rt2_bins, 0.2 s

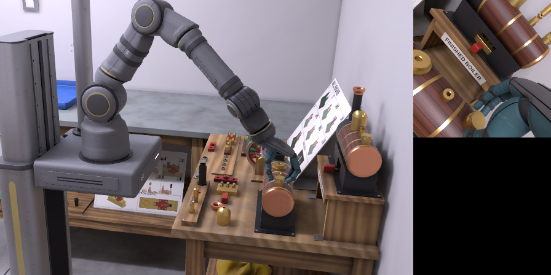R 542 -83 146, -1 -1 -100, 100 7 -1, 29, tips 13 19 104, 20 60 105, 6 60 105. Base. Camera 505 -1173 636, -13 93 -34, 99 15 4

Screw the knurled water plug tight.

0 128 128 128 128 128 215 164 128 128 128 128 128 128 128 128 128 128 128 128
